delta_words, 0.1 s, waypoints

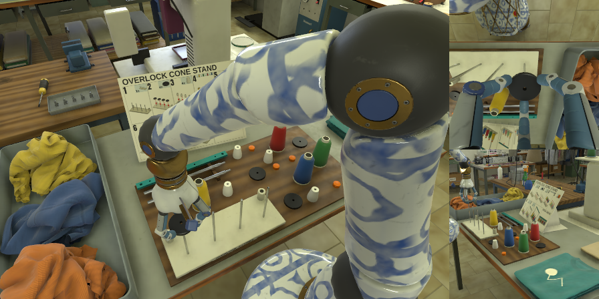R -102 545 327, 1 100 -1, -100 1 5, 51, tips 0 -32 147, 28 16 147, -31 18 146. Base. Camera 732, -1 70 72, 100 1 0

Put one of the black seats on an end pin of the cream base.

R down 34 ccw 1 close 14t500506498i492496498m507496498 B501500500
